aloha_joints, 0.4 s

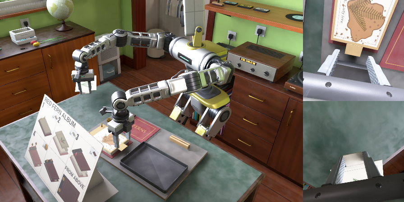R joints 100 27 -105 53 -77 87 -43, 591 -243 918, 0 0 -100, 92 -39 0, 39. L joints 106 18 -125 47 -58 80 -50, 602 215 912, 0 0 -100, -94 -33 0, 59. Torso joints 340. Base. Camera 979 1030 1718, -45 -70 -56, -84 54 1
[1.847, 0.320, -2.188, 0.817, -1.009, 1.392, -0.876, 0.54, 1.741, 0.479, -1.825, 0.918, -1.341, 1.522, -0.756, 0.35, 0.340, 0.000, 0.000, 0.000]

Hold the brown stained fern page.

[1.795, 0.313, -2.190, 0.817, -1.026, 1.341, -0.867, 0.54, 1.741, 0.479, -1.825, 0.918, -1.341, 1.523, -0.756, 0.27, 0.340, 0.000, 0.000, 0.000]
